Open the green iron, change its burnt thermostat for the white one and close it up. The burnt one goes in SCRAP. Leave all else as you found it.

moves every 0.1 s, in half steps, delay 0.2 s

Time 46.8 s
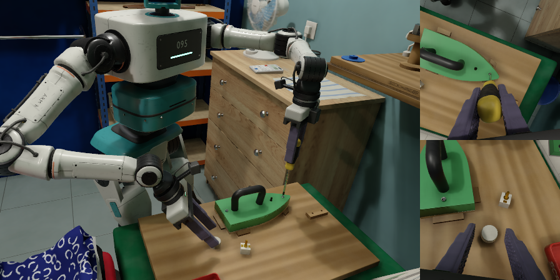C529 R513660403561579506510500400051e398594391 L568623447500600500565500576029e569556521

L500506500500408500500
L503506499500384500500
L503506499500380500500
L503506499500380500500
L503506499501380498500
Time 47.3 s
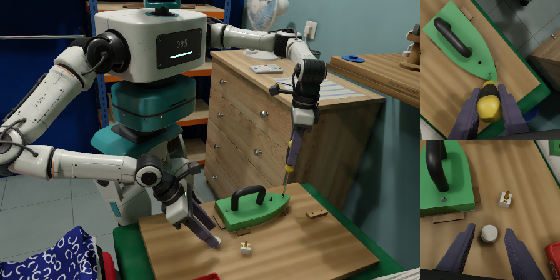C529 R513660403561579506510500400051e398594391 L568624446500600500506500600029e569556521

L502506501501380498500
L503506502500382500500
L503506502500382500500
L503506502501380498500e500492504
L501506503501380498500
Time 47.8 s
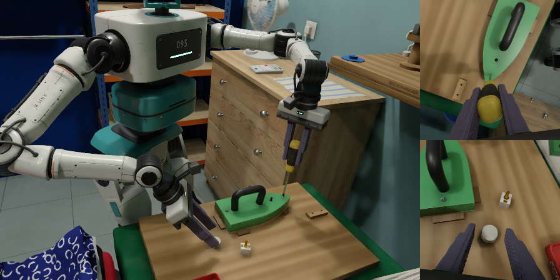C529 R513660403561579506510500400051e398594391 L569624446499600500414499550029e569556521

L501506503501380498500
L502506504501380498500
L502506504500380500500
L502506504500380500500
L501506503501382498500
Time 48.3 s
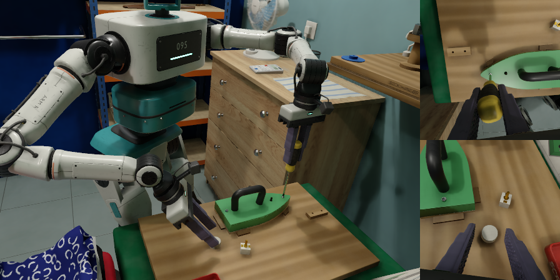C529 R513660403561579506510500400051e398595391 L569624446500600500417500444029e569555521

L501506503503382499500
L501506503503380499500
L501506503501380498500
L498506503501380498500
L499506502500380500500
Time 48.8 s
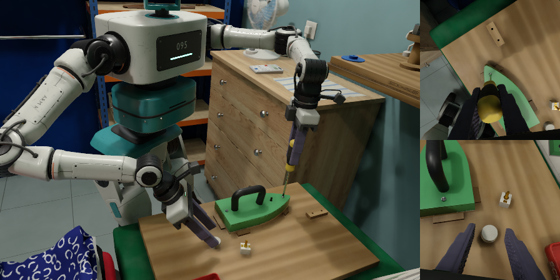C529 R513660403561579506510500400051e398595391 L569624447500600500513500401029e569554522

L499506502500388500500
L499506502502430501500
L502506501502474501500
hold
hold
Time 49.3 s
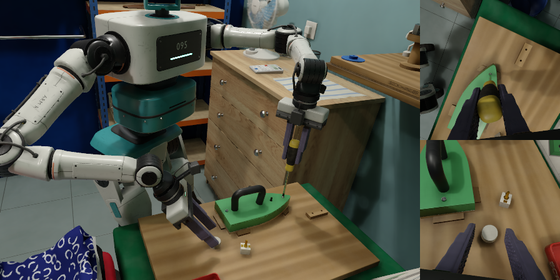C529 R513660403561579506510500400051e398595391 L568624447500600500583500445029e569553522

L499496502
L499486502500508500500
L502484501500548500500
L502492501500592500500
L502500501500612500500
L501500498500618500500
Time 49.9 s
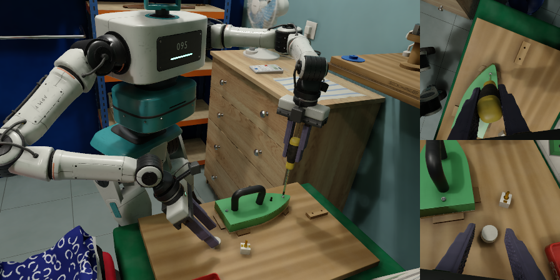C529 R513660403561579506510500400051e398595391 L569622447500600500574500433029e569552522

L501500498500618500500
L501500498500616500500
L501500498500616500500
L501500498500618500500e500498500
L501500498500618500500
